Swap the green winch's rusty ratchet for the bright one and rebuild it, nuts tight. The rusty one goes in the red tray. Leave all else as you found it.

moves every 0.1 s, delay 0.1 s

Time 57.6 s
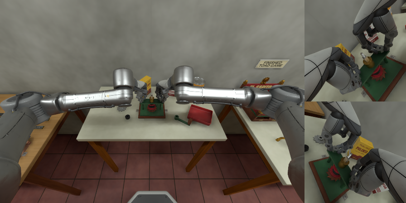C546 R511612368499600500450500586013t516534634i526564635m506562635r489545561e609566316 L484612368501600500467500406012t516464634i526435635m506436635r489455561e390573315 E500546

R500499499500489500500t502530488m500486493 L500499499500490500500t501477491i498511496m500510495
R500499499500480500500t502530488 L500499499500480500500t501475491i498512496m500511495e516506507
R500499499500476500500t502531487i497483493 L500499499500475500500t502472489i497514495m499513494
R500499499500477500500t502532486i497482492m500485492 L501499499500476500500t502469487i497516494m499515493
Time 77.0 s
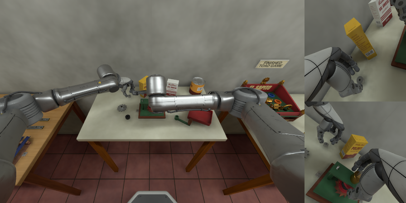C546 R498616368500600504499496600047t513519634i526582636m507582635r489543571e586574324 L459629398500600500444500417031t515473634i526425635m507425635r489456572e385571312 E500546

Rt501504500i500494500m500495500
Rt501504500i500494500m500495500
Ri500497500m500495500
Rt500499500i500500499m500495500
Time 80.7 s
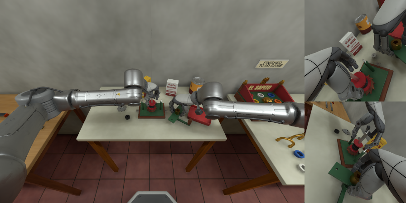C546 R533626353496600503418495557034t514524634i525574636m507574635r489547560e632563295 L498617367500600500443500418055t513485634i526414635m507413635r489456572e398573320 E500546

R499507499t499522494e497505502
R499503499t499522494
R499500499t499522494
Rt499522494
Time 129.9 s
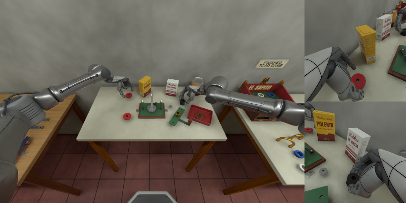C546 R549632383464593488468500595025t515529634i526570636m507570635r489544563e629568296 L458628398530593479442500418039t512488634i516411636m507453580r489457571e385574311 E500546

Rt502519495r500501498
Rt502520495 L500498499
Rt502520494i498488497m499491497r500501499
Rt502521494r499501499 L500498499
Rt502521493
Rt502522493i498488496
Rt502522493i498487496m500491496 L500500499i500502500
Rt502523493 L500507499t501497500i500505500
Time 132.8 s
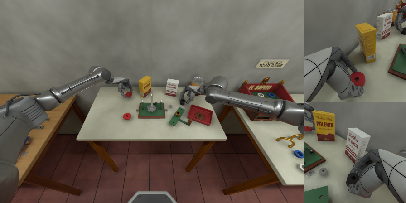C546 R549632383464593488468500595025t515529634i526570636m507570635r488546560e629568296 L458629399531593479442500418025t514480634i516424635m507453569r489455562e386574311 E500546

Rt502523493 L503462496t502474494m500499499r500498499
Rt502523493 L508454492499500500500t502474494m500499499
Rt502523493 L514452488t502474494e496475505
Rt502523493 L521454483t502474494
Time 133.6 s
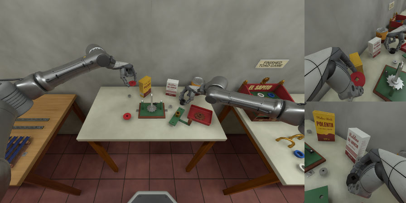C546 R549632383464593488468500595025t515529634i526570636m507570635r488546560e629568296 L473596387531593479443500418026t513480634i516424635m507451568r489453560e382559313 E500546

Rt502523493 L540485469t501473494
Rt502522493 L540492468t501473494
Rt502522493 L539498469t501474494
Rt502523493 L531505476t501473494
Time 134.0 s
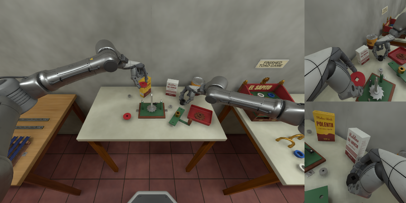C546 R549632383464593488468500595025t515529634i526570636m507570635r488546560e629568296 L490592374531593478443500418026t513480634i516424635m507451568r489453560e387561317 E500546

Rt502523493 L520509484499500500500t501473494
Rt502523493 L509510491t501473493
Rt502523493 L502508497t501473493
Rt502523493 L499505499t501473494
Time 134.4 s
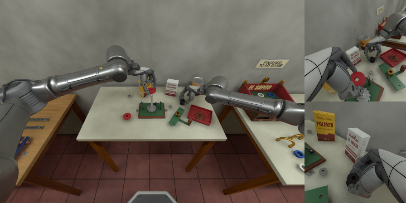C546 R549632383464593488468500595025t515529634i526570636m507570635r488546560e629568296 L498596368530593477443499418026t513480634i516424635m507451568r489453560e390564318 E500546

Rt502523493 Lt501474494
Rt502523493 Lt501474494
Rt502523493 Lt501473494
Rt502523493 Lt501473493
Rt502522493 Lt501473493
Rt502522494 L499499499t501473494
Rt502523494 L498499499t501474494
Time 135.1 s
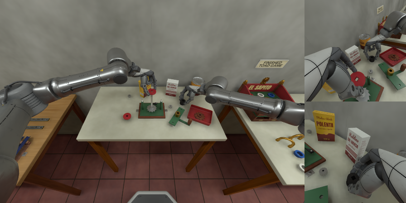C546 R549632383464593488468500595025t515529634i526570636m507570635r488546560e629568296 L498597368531593477443499418026t514480634i516424635m507451568r489453560e390565317 E500546

Rt502523494 Lt500474494
Rt502523493 Lt500473493
Rt502522493 Lt500473493
Rt501522493 Lt500473493
Rt501522493 L500500499t500474494
Rt501522493 L500501498501500500500t500474494
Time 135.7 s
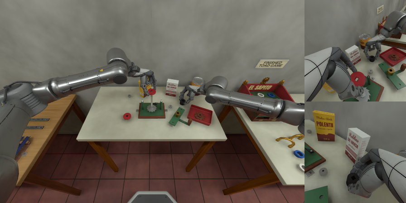C546 R549632383464593488468500595025t515529634i526570636m507570635r488546560e629568296 L498597369531593477443499418026t514480634i516424635m507451568r489453560e389565317 E500546

Rt501522493 L500503498t500474494
Rt501522493 L500505499t500474494
Rt501522493 L500507499t500474494
Rt501523493 L499507499t500474493
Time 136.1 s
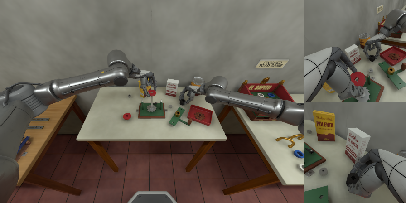C546 R549632383464593488468500595025t515529634i526570636m507570635r488546560e629568296 L498599368530593478443499418026t514480634i516424635m507451568r489453560e390567317 E500546

Rt501523493 L499508499t500473493
Rt501523493 L499508499t500474494
Rt501522493 L499508499t500474494
Rt501522493 L500507499t500474494
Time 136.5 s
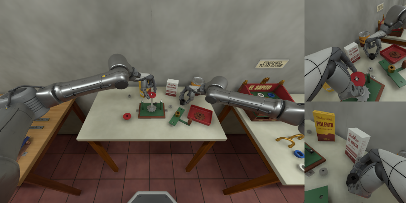C546 R549632383464593488468500595025t515529634i526570636m507570635r488546560e629568296 L498603368530593478443500418026t514480634i516424635m507451568r489453560e390569316 E500546

Rt501522493 L500505499t500473494
Rt501523493 Lt500473493
Rt501523493 Lt500473493
Rt501523493 Lt500473493
Rt501522493 Lt499474494
Rt501522493 L499503499t499474494
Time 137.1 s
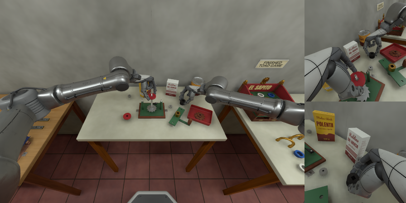C546 R549632383464593488468500595025t515529634i526570636m507570635r488546560e629568296 L498605368531593478443500418026t514480634i516424635m507451568r489453560e390570316 E500546

Rt501522493 L499511499t499474494e500506498
Rt501523493 L499521498t499473493e501510497
Rt501523493m499492497 L500528498t499474493
Rt501522493 L500531499t499474494
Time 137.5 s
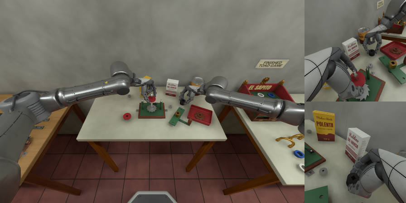C546 R549632383464593488468500595025t515529634i526570636m507570635r488546560e629568296 L498614368530593478443499418026t514480634i516424635m507451568r489453560e390574314 E500546

Rt501522493 L499532499t499474494
Rt501522493 L499528499t499474494
Rt501522493 L500520499t499474494
Rt501522493 L499511498t499474494
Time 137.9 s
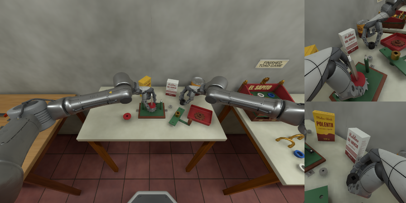C546 R549632383464593488468500595025t515529634i525570636m506570635r488546560e629568296 L498626368531593478443499418026t514480634i516424635m507451568r489453560e391581312 E500546

Rt501522493 Lt499473494
Rt501522493 L499500499t499474494
Rt501522493 Lt499474494
Rt501522493 Lt499474493
Rt501522493 Lt499486498i502514497
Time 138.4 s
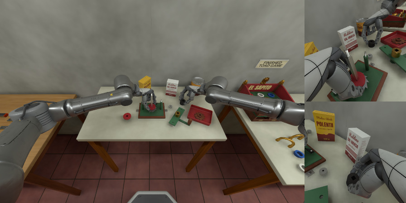C546 R549632383464593488468500595025t515529634i525570636m506570635r488546560e629568296 L498627368531593478443500418027t513481634i516424635m507451568r489453560e391582312 E500546

Rt501522493 L500498499t500500501i500501500
R499498499t501522493 Lt500501500i500499500
R499495499t501522493
R499491499t501522493 Lt500500499i500499500
R499487499t501522493
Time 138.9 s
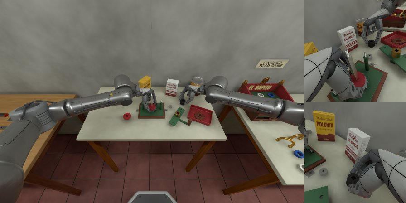C546 R549631383464593488468500595025t515529634i525570636m506570635r488546560e629568296 L498627368531593478443500418030t513483634i516422635m507451568r489453560e391582312 E500546

R499479499500499500500t501522493i499486495 Lt499504500i500495500m500500501
R499468499500496500500t501522493 Lt499506500i500492500m500501506r500502505
R496458498500494500500t500522493e500470509 L499495499t499504500m500502508
R491451497500494500500t500522493 L499488499t500499500m500502508r500501506
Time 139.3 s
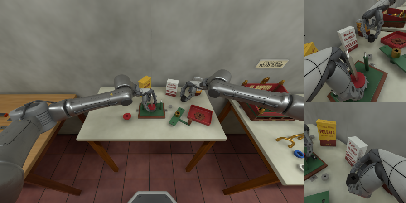C546 R548619383465593487463500593024t515529634i527570635m506570635r488546560e631559297 L498626368531593478443500418038t512488634i516415635m507453573r489455564e391582312 E500546

R486449496500494499500t501522493i497487496 L499479498m500500506r500501506
R480450494500493499500t501522493 L499471498m500500504
R473454491500493500500t501522493 L499467499r500501504
R467459490500493500500t501522494 L499467499
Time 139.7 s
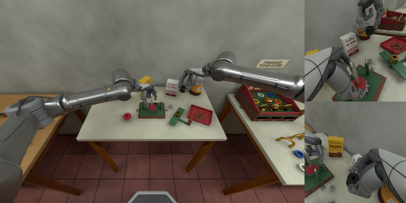C546 R540598381467593484455500589025t515529634i526570635m506570635r488546560e629549301 L498615368531593478443500418035t513485634i516414635m507453579r489456570e390576314 E500546

R461467488499494500500t501522494 L494468498501500501500m500500501e496476506
R456474487500494500500t500522493 L485468497504500505500e491473503
R453481486500494499500t501522493 L473471494505500507500
R451488485500494499500t500522493 L461476492506500508500
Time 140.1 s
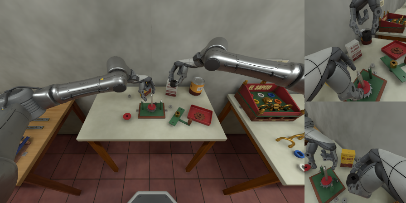C546 R522587376470593480447500585025t515529634i526570635m506570635r488546560e621545309 L491602367525595483443500418035t513485634i516414635m507453580r489456571e385566314 E500546

R450496484500494500500t500522493 L452483492506500509500
R451503485500493500500t500522493e471507522 L449489492505500509500
R459508487500493500500t500522493e473507519 L449494491505500508500
R472511491500494501500t500522493e480509513 L450499491505500508500
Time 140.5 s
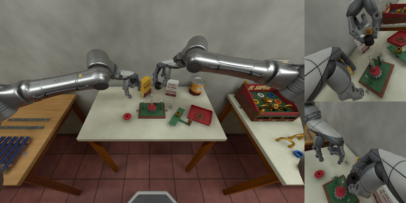C546 R502588370473593477438501579025t515529634i526570635m506570635r488546560e610547318 L470597365513599492443501418035t513485634i516414635m507453580r489456571e371557304 E500546

R485512494500496501500t500522493e488510507 L458504492506501509500
R495510497t500522493e494509503 L471508494506501509500
R500506499t500522493e498505501 L484508496504500507500
Rt500522493 L494504498
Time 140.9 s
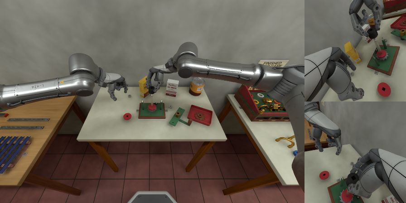C546 R498593368473593476436501576025t515529634i526570635m506570635r488546560e608550320 L455600363502600500443501418035t513485634i516414635m507453580r489456571e364554296 E500546

Rt500522493
R501498499t500522493
Rt500522493
Rt500522493
Rt500522493
R502499499t500522493 L502499499
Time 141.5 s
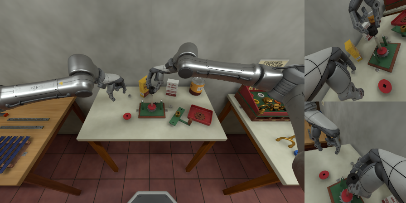C546 R498593368473593476436501576025t515529634i526570635m506570635r488546560e608550320 L455600363501600500443500418035t513485634i516414635m507453580r489456571e364554296 E500546

Rt500522493
Rt500522493
Rt500522493
Rt500522493
Rt500522493
Rt500522493 Lt500502501i501496501m500500505
Rt500522493 Lt498510502i504487502m499494524
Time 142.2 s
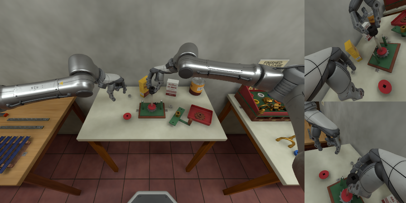C546 R499593368473593476436501576025t515529634i526570635m506570635r488546560e608550319 L455600363501600500443500418036t513486634i516413636m507454581r489456571e364554296 E500546

Rt500522493 Lt497519501i505483501m498470547
Rt500522493 Lt497521498i506480498m497443547
Rt500522493i498486495 Lt498515497i506486497m500447528
Rt500522493 Lm503463507
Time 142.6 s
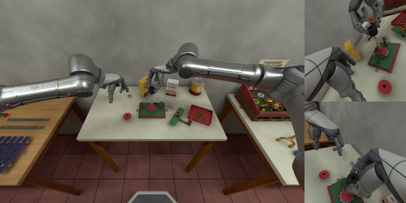C546 R499593369473593476436501576025t515529634i526570635m506570635r488546560e608550319 L455600363501600500443500418094t509507634i523390635m504404635r489456571e364554296 E500546

Rt500522493 Lm503483500
Rt500522493 Li501500500
Rt500522493
Rt500522493 L501501498t501496501i500505501m500503500
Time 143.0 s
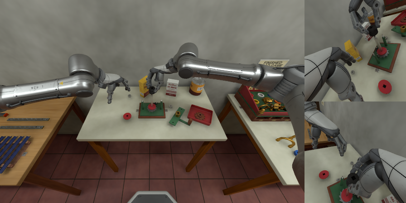C546 R499593368473593476436501576025t515529634i526570635m506569635r488546560e608550319 L455600363501600500443500418104t509510633i526388635m507387635r489456571e364554296 E500546

R500499499501500499500t500522493 L503509495t501492501i500508501m500507500
R499501499502500498500t500522493 L505518492500501501500t502490501i500511501m500510501
R499502498502500499500t500522493 L508529489t502489500i500511500m500511500
R500504498t500522493 L511537486t502490500i500511500m500511500
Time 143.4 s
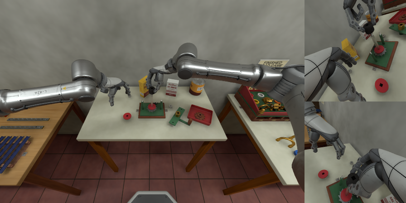C546 R498594369474594478436500576025t515529634i526570635m506569635r488546560e608550320 L457608360500600500442500418085t510499634i525400636m507397636r489456571e365560296 E500546

R501506499t500522493 L512541484501501500500t502490500i500510500m500511500
R501508499t500522493 L511540485t501495500i500504500m500505500
R500509499t500522493 L508532488500501500500t501496500i500504500m500505500e506523497
R500511499t500522493 L506523491t500501500i500499500m500501500e505516498
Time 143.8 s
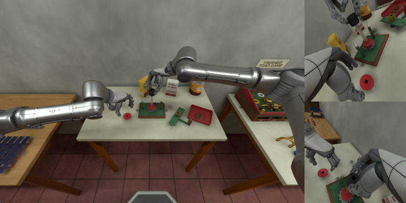C546 R498598369474594478436500576025t515529634i526570635m506569635r488546560e607553319 L462625354500600500441500419067t512490634i525408636m507407635r489456571e367573294 E500546

R501514499t500522493 L504511495t500494500i500503500m500504500r500500499e503508500
R501519499t500522493 Lt500499500i500501500m500501500r500501500
R501526499t500522493 Lt500498500m500502500
R500532499t500522493 Lt500489499i500506500m500507499r500500498
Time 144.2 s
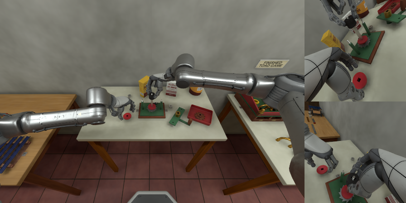C546 R498607369474594478436500576025t515529634i526570635m506569635r488546560e607559319 L462628353500600500441500419062t512488634i525410636m507410635r489457571e367575294 E500546

R500533499t500522493 L500499499t500499500i500501500m500501500r500499500
R501529499t500522493 Lt500502500r500500501
R501520498t500522493 Li500497500
R501513498t500522493
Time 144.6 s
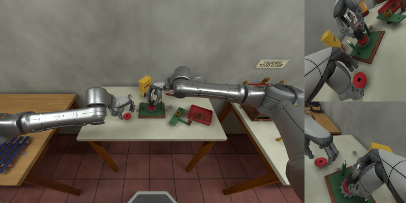C546 R498620368474594478436500576025t515529634i526570635m506569635r488546560e606567317 L462628353500600500441500419059t512487634i525411636m507411635r489457572e367575293 E500546

R500505499t500522493
Rt500522493
Rt500522494
Rt500522494
Rt500517496i498490497m500494498 L500500499t500497500i500501500m500502500
Rt500506499i499497499m500498499 L500507499t501494500i500505500m500505500
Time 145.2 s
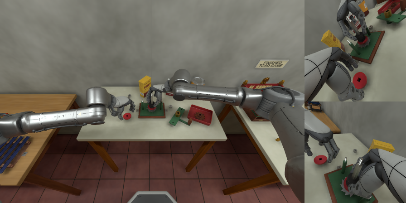C546 R498621369474594478436500576025t515529634i526569635m506569635r488546560e606568317 L462628353500600500441500419061t512488634i525411636m507411635r489457572e367575294 E500546

R501498499t500500499i500501500m500501500 L500513500m500505500
Rt500500499 L500510500t501495500i500505500m500505500
Rt500499500m500501500 Lt501496500i500505500m500505500
Ri500501500m500501500 Li500505500m500505500
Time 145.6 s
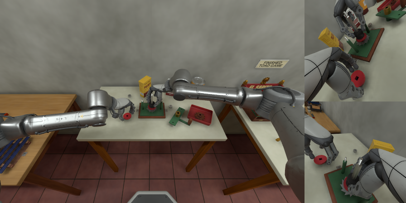C546 R498621369474594478436500577028t515527634i526571635m506571635r488546560e606568317 L462632353500600500441500419049t513482634i525416636m507417635r489457572e368577293 E500546

Rt500498500i500503500m500503500 Lt501497500i500506500m500505500
R500499499t499495500i500508500m500507500r500499503 Lt501496500i500506500m500505500
R500498499t499492500i500510500m500510500r501498506 Lt500501500i500506500m500500499
R500490499t499491500i499511500m500511500r501497507 Lt500496499i500502499m500502499r500500499
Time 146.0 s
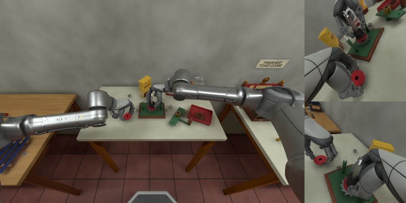C546 R498621369474594478436500577037t514523634i526577635m506576635r488545562e606568317 L462632353500600500441500419042t514480634i526422636m507422636r489457572e368577293 E500546

R500480499t499494500r501498507 Lt501486497i499505498m500506498r500500497
R501472499e502479504 Lt502476495i499509497m500510497
R501466499i500501500r500500503 L501499499t502476495i499511498m499511497r500500497
R502462497502498498500 Lt502477495r500500497
